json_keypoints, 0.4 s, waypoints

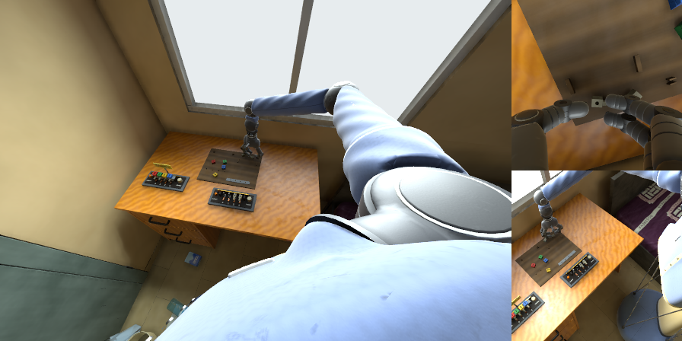R 813 -411 795, 0 0 -100, 89 45 0, 24, tips 0 -24 158, 15 22 160, -15 22 160. Base. Head -30 53. Camera 122 -45 1666, 52 -30 -80, -50 -87 0
{"arm": {"points": [812.3, -411.5, 915.3, 793.2, -421.2, 795.2, 832.1, -401.6, 795.4], "thumb": [0.0, -23.8, 158.2], "index": [15.2, 22.4, 160.1], "middle": [-15.2, 22.2, 160.5]}, "base": [0.0, 0.0, 0.000], "head": [-0.520, 0.920]}

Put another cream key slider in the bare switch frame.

{"arm": {"points": [813.0, -411.6, 890.9, 793.9, -420.9, 770.9, 832.6, -401.9, 771.0], "thumb": [0.0, -23.4, 158.2], "index": [15.2, 22.4, 160.0], "middle": [-15.2, 22.2, 160.4]}}
